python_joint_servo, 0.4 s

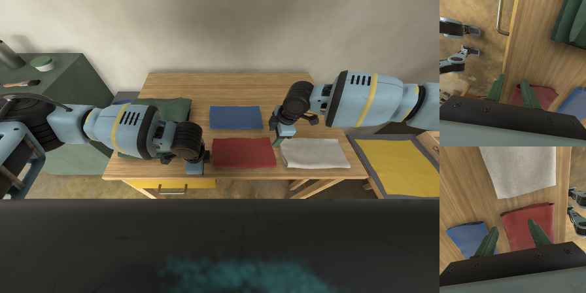R joints 112 42 -111 100 81 -67 -30, 515 -222 872, 11 0 -99, -99 -1 -11, 62. L joints 102 27 -105 118 67 -75 5, 389 71 850, 11 -5 -99, 99 1 11, 36. Torso joints 452. Base. Head 0 57. Camera 156 0 1353, 54 0 -84, 0 -100 0
right.servo_j([1.961, 0.728, -1.933, 1.747, 1.417, -1.169, -0.516])
right.gripper.move(0.062)
left.servo_j([1.776, 0.479, -1.824, 2.052, 1.165, -1.314, 0.084])
left.gripper.move(0.036)
torso.move(0.452)
base.move(0.000, 0.000, 0.000)
head.move(0.001, 1.001)

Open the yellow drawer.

right.servo_j([1.953, 0.755, -1.939, 1.831, 1.388, -1.177, -0.457])
left.servo_j([1.656, 0.640, -1.962, 2.300, 0.745, -1.293, 0.260])
